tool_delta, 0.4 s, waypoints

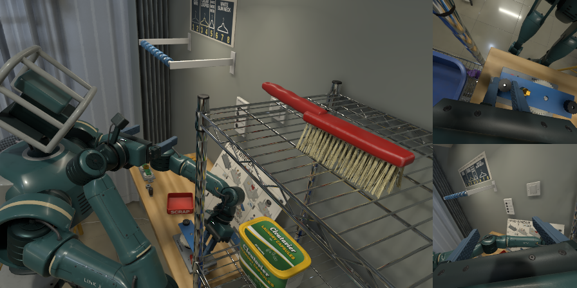R -142 350 688, 47 7 88, 88 0 -47, 110. L -1 770 704, -41 87 -26, -54 0 84, 25. Base. Camera 850, 2 47 88, 100 -5 0

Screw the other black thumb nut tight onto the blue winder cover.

R500501501500500500500 L496501501498499505511 B500500500
